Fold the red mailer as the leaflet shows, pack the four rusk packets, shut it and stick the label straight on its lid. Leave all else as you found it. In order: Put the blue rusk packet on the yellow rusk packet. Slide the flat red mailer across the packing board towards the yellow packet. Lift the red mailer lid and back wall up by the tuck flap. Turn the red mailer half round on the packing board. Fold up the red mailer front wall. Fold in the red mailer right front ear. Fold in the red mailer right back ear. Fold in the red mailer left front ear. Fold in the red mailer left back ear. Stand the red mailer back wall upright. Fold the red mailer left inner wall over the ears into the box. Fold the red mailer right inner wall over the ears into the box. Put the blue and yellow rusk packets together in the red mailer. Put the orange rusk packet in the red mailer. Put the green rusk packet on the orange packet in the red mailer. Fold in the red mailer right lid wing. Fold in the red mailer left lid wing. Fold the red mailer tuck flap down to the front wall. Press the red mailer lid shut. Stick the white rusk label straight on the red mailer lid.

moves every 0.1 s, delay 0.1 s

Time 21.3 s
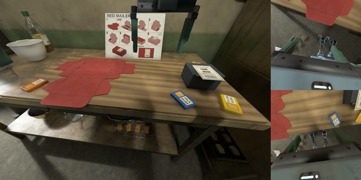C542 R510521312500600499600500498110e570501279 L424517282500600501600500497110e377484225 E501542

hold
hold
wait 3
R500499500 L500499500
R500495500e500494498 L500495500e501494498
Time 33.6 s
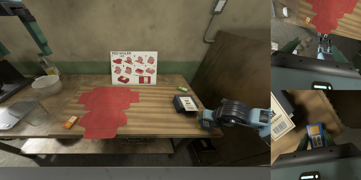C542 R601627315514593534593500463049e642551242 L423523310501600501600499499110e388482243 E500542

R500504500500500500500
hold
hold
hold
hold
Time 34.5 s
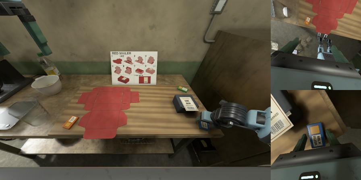C542 R601622315514593535593500463064e643549240 L423523310501600501600499499110e388482243 E500542

R500459500
R500473500
R500486501
R500494501
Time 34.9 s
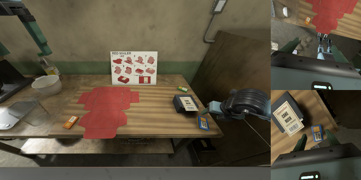C542 R601607315514593534593500464064e644547238 L423523310501600501600499499110e388482243 E500542

R500497500
R500499500
hold
hold
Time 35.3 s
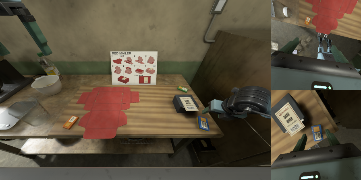C542 R601606315514593534593500464064e644547238 L423523310501600501600499499110e388482243 E500542

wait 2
L499500501501500500500
L498500503502499500500
L496500505503499500500
L494500507505499500500
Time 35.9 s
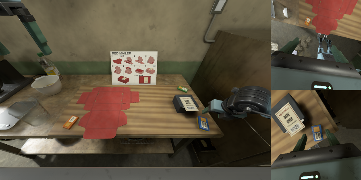C542 R601606315514593534593500464064e644547238 L422523311501600503600499500110e388482243 E500542

L493500509507499500500
L491499511508498501500
L489499512509498501500e496500493
L487498515511498500500e495501491
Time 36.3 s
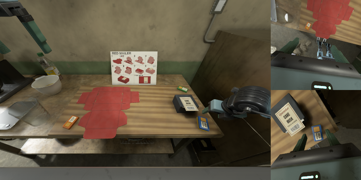C542 R601606315514593534593500464064e644547238 L419522315500599513600500502110e386483240 E500542

L486497516512498500500
L484497518513498501500
L483494519515498501500
L481492520517498501500e491505488
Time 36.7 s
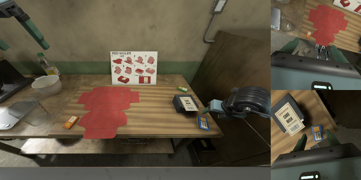C542 R601606315514593534593500464064e644547238 L413521322499595531600500505110e382485237 E500542

L480490521518498501500e491505487
L480488521518499502500e490506487
L479486521519500502500e489508487
L479484521521501502500e488510487
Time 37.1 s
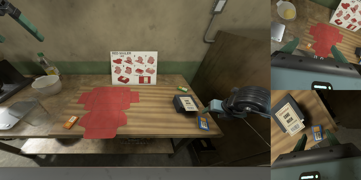C542 R601606316514593534593500464064e644547238 L404517332496584554600500507110e378487232 E500542

L480482520522502502500e488511486
L481479518522502503500e488511486
L483477516522503503500e487513487
L486475514523505504500e487514487
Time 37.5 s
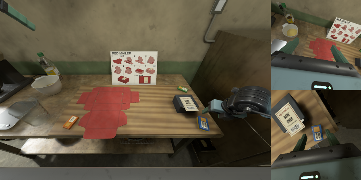C542 R601606315514593534593500464064e644547238 L396509340495562578600502505110e373492226 E500542

L489475512524507504500e487515487
L493473509524508504500e487517487
L497472505524509505500e487518489
L500474501524511507500e487520489
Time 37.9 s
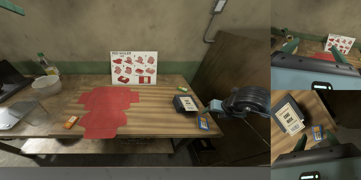C542 R601606315514593534593500464064e644547238 L392497344502532595600507496110e367499221 E500542

L501474497525512511500e486521489
L500480495523511515500e486523492
L498486493522510520500e488523493
L496496494519507525500e489524495
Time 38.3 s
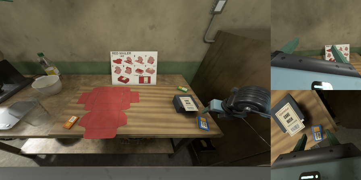C542 R601606316514593534593500464064e644547238 L392487343515499599595529486110e362508217 E500542

L494502495517504529500e489524497
L492507496516502531500e490523498
L493514498515502533500
L496520499514501534500
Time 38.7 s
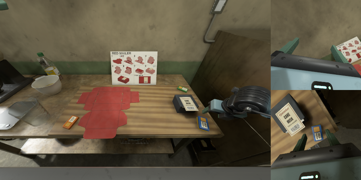C542 R601606315514593534593500464064e644547238 L389489341525483595572569493110e358517216 E500542

L500522499514501535500
L505526500514502536500
L509530500513503536500e493524506
L512535500513504536500e494523506
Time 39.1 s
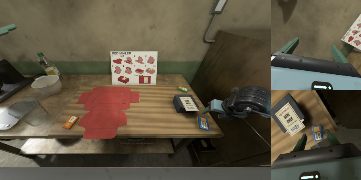C542 R601606315514593534593500464064e644547238 L390499341538480590526596510110e355527217 E500542

L516539500513506537500e495522507
L519543501512507537500e496521509
L521545500512508537500e497519509
L522548499512509537500e498518511
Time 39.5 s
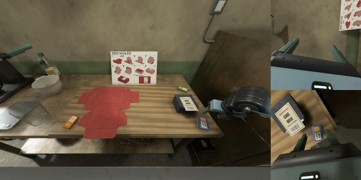C542 R601606316514593534593500464064e644547238 L398516341554488583475592529110e353536221 E500542

L523550499512511537500e498518511
L523552498512512536500e499516514
L522555497512513536500e501514513
L522556496512515536500
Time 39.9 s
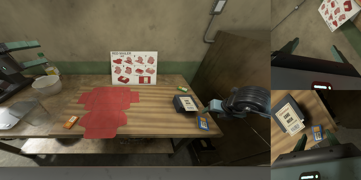C542 R601606315514593534593500464064e644547238 L408538341568507573438560551110e353543226 E500542

L520554496512516535500
L517555496511516535500e501513516
L514554495511517534500e502510515
L512553495512519535500e503509517
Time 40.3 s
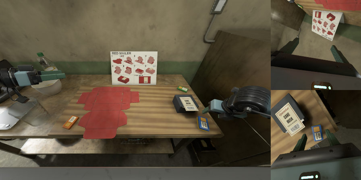C542 R601606315514593534593500464064e644547238 L416560339573532561433514573110e353549232 E500542

L509554495510520534500e503510517
L505548496509519533500e503508516
L502546497509519532500e504507517
L499541498509520530500e504505516
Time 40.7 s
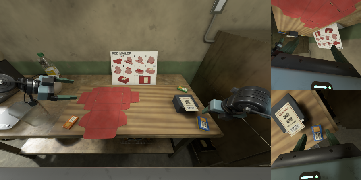C542 R601606315514593534593500464064e644547238 L420583337565559548460472588110e355552240 E500542

L496539498508520529500e504504515
L493536500507519529500e505504517
L491530501507519528500e505503515
L489527502506518527500e505502515
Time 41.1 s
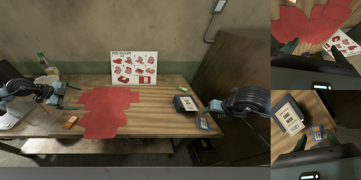C542 R601606315514593534593500464064e644547238 L418599337548578540503453588110e357554247 E500542

L488523503506517526500e505501514
L488520505505517525500e505501514
L487515506505516524500e505499513
L487513506504515523500e505499512
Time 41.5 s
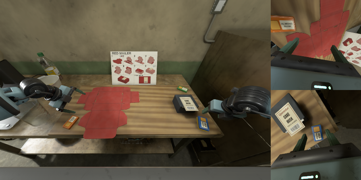C542 R601606316514593534593500464064e644547238 L413608339526589538544454577110e359554252 E500542

L487509506504514522500e505499511
L487507507503513520500e504499510
L487505507503512519500e504499510
L488503507503510518500e504498510
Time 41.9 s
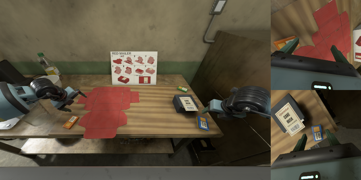C542 R601606316514593534593500464064e644547238 L407613342505591540571468563110e361554257 E500542

L490500508502509516500
L491500507502509515500
L492499506502508513500
L492498505501506512500
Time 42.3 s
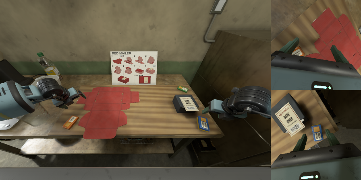C542 R601606315514593534593500464064e644547238 L403612345489589544584485551110e362553260 E500542

L493498505501505510500
L495498505501505508500e503496505
L496498504501504507500
L497498503501503505500
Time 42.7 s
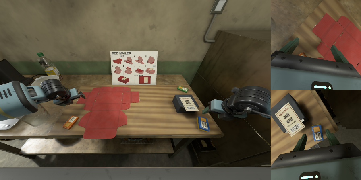C542 R601606315514593534593500464064e644547238 L400612347480586547590496544110e363552262 E500542

L498500501500501503500
L499499501500500502500
hold
hold
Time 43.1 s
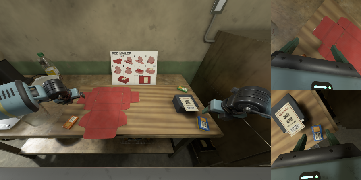C542 R601606315514593534593500464064e644547238 L400611348477585548590500543110e363552263 E500542

hold
hold
hold
L501500499
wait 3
R477500517502495500493 L499500500500500500494
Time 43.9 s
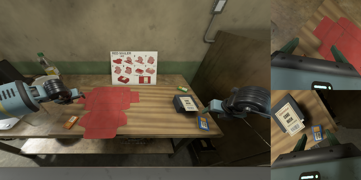C542 R601606315514593534593500464064e644547238 L400611348477585548590500543110e363553262 E500542

R454500534504490500500
R442501543505488500500e478496560 L499501501500500500494
R443501542505488500500e474496557
R444500541505488500500e470498553 L500500500500500500494
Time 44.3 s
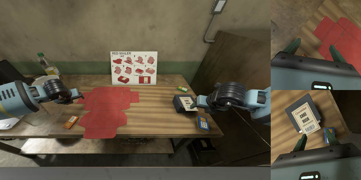C542 R583606329509591541597501477059e635546261 L400611348477585548590500543098e363553262 E500542

R444502540505488501494e467501549
R443501542505488501500 L500499500501501500494
R444504541505488500494 L500502500
R443502542506488500500 L500500501500500500494
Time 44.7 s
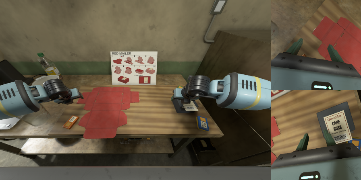C542 R558607347501588547600503494046e620547281 L400612348477585548591500542086e363553262 E500542

R444502541506488501494
R444503541505488501500 L500500500500500500494
R444503542505488500494
R444503542506488500500 L500500500500500500494
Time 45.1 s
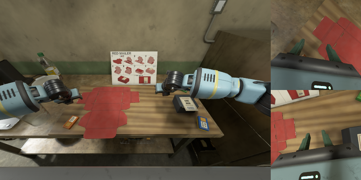C542 R534609365491584553599503512034e600550295 L400612348477585548590500543074e363553262 E500542

R444504542506488500494
R445504542505487500500 L500500500500500500494
R446504541505488500494 L500501500
R453504535505490501500 L499507500500500500494
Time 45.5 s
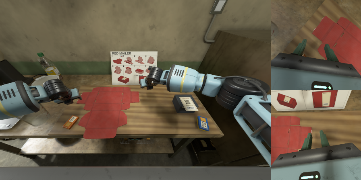C542 R510610382481581556596502530022e575554303 L400612348477585548590500543062e363553262 E500542

R459504530505491501494 L499512500
R466507527504492500500 L500515500500500500494
R477521519503495500494 L501520500
R488535511502497500500 L500525500500500500494
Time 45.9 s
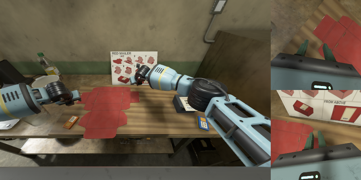C542 R493613394473578557591501541009e553560303 L400617348477585548590500543050e364555263 E500542

R496531506501499500497 L500520499
R499517504 L500510500501500500494
R500506502501500500500 L500504500
R500504500 L500502499500500500494
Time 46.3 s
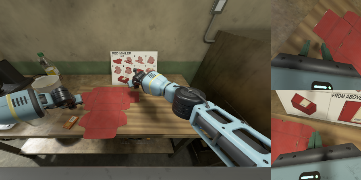C542 R491624397472577558590500543000e546565301 L400624348477584548590500543038e365557264 E500542

hold
L500500500500500500494
hold
L500500500500500500494
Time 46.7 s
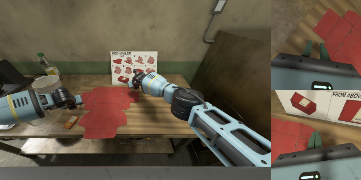C542 R490625397472577558590500543000e546565301 L400624348477584548590500543026e365557264 E500542

hold
L500500500500500500494
hold
L500500500500500500495
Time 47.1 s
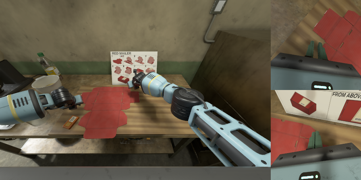C542 R491625397473577558590500543000e546565301 L400624348477584548590500543014e365557264 E500542

hold
L500500500500500500497
hold
R500505500 L501504501
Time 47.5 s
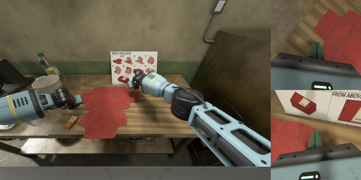C542 R491625397473577558590500543000e546565301 L400624348477584548590500543000e365557264 E500542

R500517499 L504515502500501499500
R499525499 L505523502
R499520500 L503520501
R500511501 L501511501
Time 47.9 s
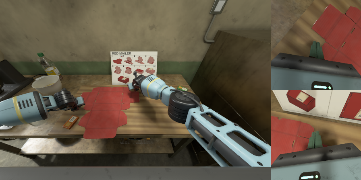C542 R490632396472577558590500543000e540569298 L401631349478585548591499542000e366560265 E500542

Re494503498 L500506499
hold
hold
hold
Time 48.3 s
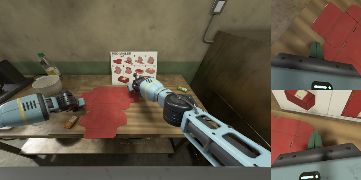C542 R490632397472576558590500543000e538570298 L401631350478584550591499542000e366560266 E500542

R498503496 L506505498
R499503490499500500500 L513503496
R507503484 L520503492
R517504482 L525503487499501499500
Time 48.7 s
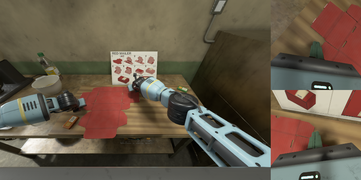C542 R490632394472576559590500543000e550569301 L404631348477584549590500543000e367561266 E500542

R524504483e543492506 L527503484e504501506
R526505484 L528503483
R526505484 L528503484
R525505484 L526503485
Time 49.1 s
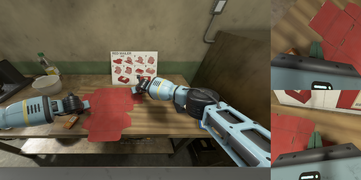C542 R499632388471576559590501543001e567566302 L413631343477583550591500542000e369562269 E500542

R524505484 L526503484
R525506484 L526503484
R526507484 L527503484
R525506484498501499500 L527503484
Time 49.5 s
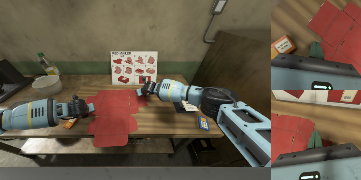C542 R508631382471575559590501543000e580564301 L422631337477584550591499542000e372564272 E500542

R525507484 L527503484
R525507484 L526503484
R525506484 L526503483
R525507484 L526503484
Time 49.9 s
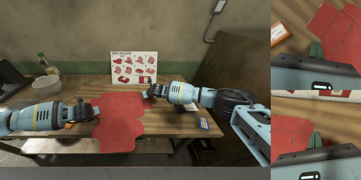C542 R518631377472575559591501542001e591563298 L432631332478584549591499542000e375566275 E500542

R525507484 L527503484
R526507484498500499500 L526503485
R525507484 L527503484
R525507484 L527503484
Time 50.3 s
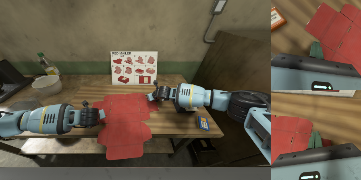C542 R527631371472576559590501543001e601562293 L441631326477584550590499543000e381569280 E500542

R525507483 L527503483
R524504484 L524500485e516504512
R518493490 L517488489
R509478497 L506474497
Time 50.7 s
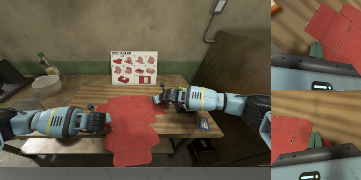C542 R536631365472576559591501542000e609561288 L450631319478585549591499542000e386570284 E500542

R502467501 L499468500
R500469501 L497471500
R501482501 L499482500
R501492501 L500492500
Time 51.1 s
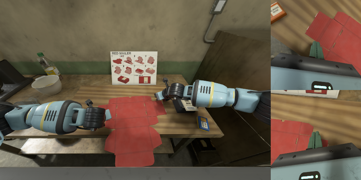C542 R537619365472577558591500542000e611554288 L450618319479585549591499542000e385565285 E500542

hold
R500500500
hold
hold
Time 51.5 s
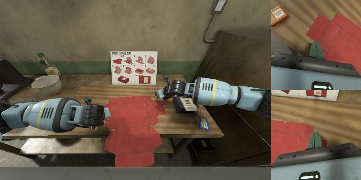C542 R537618365472577558591500543000e611554288 L450617319478585549591499542000e385564285 E500542

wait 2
R500502500
L500502500
R500502500
hold
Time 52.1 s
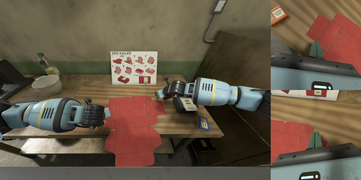C542 R537618365472577558591500542000e611554288 L450618319478585549591499542000e385565285 E500542

hold
hold
B495500500
B484503500
B471506500
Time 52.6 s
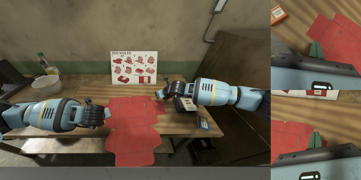C542 R537619365472577557591501543000e611554286 L450618319478585548591499542000e384564283 E500542

B465508500
B470507500
B484504500
hold
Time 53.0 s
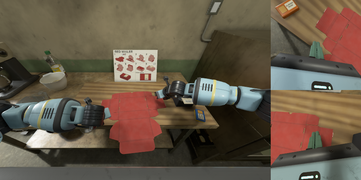C542 R537618366473576558591500543000e612554290 L450617320479584549591499542000e385565287 E500542

hold
hold
hold
hold
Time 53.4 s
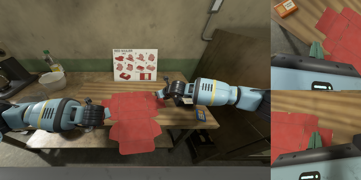C542 R537618365472577558591500542000e611554288 L450618319478585549591499542000e385565285 E500542

hold
hold
hold
hold
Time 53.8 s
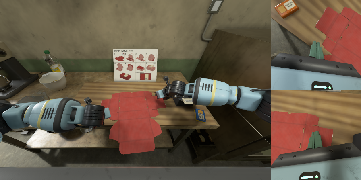C542 R537619365472577558591500543000e611554288 L450618319478585549591499542000e385565285 E500542

R499500488492514503506 L504500507496496493500
R497500476483529507508 L509500516492491487500
R496500472479535508500 L510500520490489484500
R497501471478536508503 L510500520490489484500
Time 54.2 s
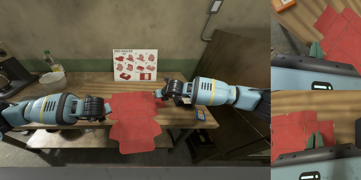C542 R536618358484586549599513509007e609554290 L453617324487592538585490552000e384565285 E500542

R497501470479536508500 L510499519490489484500
R497501470479535508503e490498506 L511498519490490484500
R496501471479535508500 L510498519490490484500
R496500472479535508503 L509499519490489484500
